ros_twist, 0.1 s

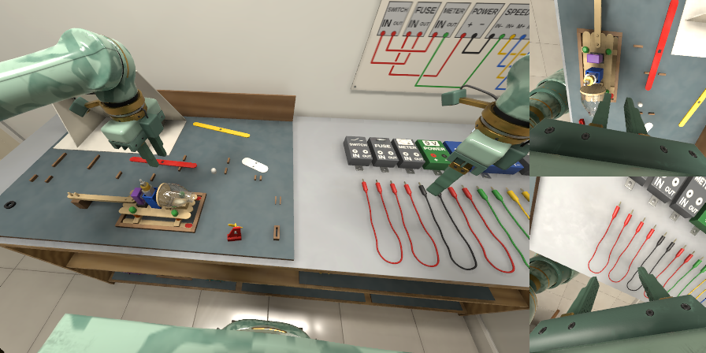R 423 -333 191, 0 -1 -100, 68 -73 0, 69. L 451 290 168, 0 0 -100, 99 -13 0, 24. Base. Camera 143 7 513, 62 6 -78, 9 -100 0

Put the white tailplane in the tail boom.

right_twist: {linear: {x: 0.000, y: 0.000, z: 0.000}, angular: {x: 0.00, y: 0.00, z: 0.00}}
right_gripper: {position: 0.069}
left_twist: {linear: {x: 0.099, y: -0.203, z: -0.086}, angular: {x: -0.06, y: 0.00, z: -0.26}}
left_gripper: {position: 0.024}
cmd_vel: {linear: {x: 0.000, y: 0.000}, angular: {z: 0.00}}
